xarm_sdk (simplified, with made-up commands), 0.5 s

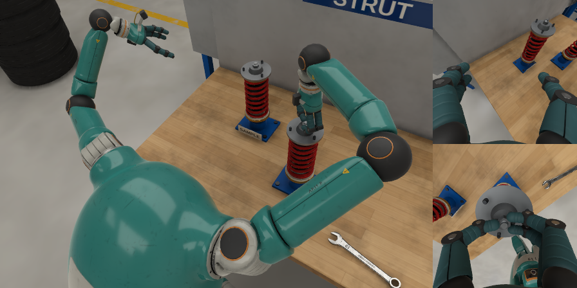R 508 -134 317, -1 -1 -100, -58 -82 1, 11, tips 0 -17 129, 12 11 131, -12 12 131. L 525 443 383, 65 -45 -61, -58 -82 0, 118, tips 0 68 145, 12 -67 146, -12 -67 147. Base. Camera -118 -428 1076, 43 47 -77, 63 -76 -12
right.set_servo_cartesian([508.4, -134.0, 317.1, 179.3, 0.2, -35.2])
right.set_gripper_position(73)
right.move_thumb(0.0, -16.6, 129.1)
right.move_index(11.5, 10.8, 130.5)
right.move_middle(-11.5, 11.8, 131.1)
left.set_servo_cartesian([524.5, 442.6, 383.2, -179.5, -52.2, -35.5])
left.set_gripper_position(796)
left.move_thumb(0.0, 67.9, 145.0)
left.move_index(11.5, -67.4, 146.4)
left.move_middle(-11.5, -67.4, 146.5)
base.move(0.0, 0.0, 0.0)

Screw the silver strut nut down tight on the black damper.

right.set_servo_cartesian([507.3, -133.6, 317.0, 179.7, -0.5, -101.7])
right.set_gripper_position(0)
right.move_thumb(0.0, -10.4, 126.4)
right.move_index(11.5, 4.9, 127.7)
right.move_middle(-11.5, 4.2, 126.9)
left.set_servo_cartesian([524.3, 442.7, 383.2, -179.5, -52.2, -35.5])
left.set_gripper_position(795)
left.move_thumb(0.0, 67.8, 145.1)
left.move_index(11.5, -67.3, 146.4)
left.move_middle(-11.5, -67.3, 146.6)
